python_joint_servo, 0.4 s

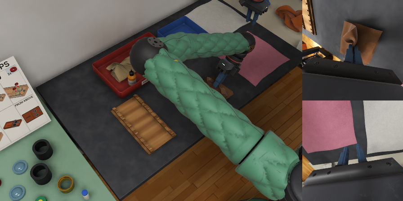R joints 96 65 -104 101 92 -83 -54, 754 -461 85, -4 0 -100, 100 0 -4, 24. L joints 98 8 -113 108 95 -99 98, 593 -65 49, 0 54 -84, 0 -84 -54, 4. Torso joints 673. Base. Camera 106 683 1091, 46 -37 -81, -62 -78 0
right.servo_j([1.674, 1.131, -1.818, 1.768, 1.603, -1.441, -0.947])
right.gripper.move(0.024)
left.servo_j([1.713, 0.148, -1.970, 1.885, 1.657, -1.730, 1.704])
left.gripper.move(0.004)
torso.move(0.673)
base.move(0.000, 0.000, 0.000)

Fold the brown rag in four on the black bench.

right.servo_j([1.673, 1.131, -1.818, 1.768, 1.602, -1.439, -0.946])
left.servo_j([1.704, 0.074, -2.014, 1.821, 1.675, -1.756, 1.709])
left.gripper.move(0.000)
torso.move(0.675)
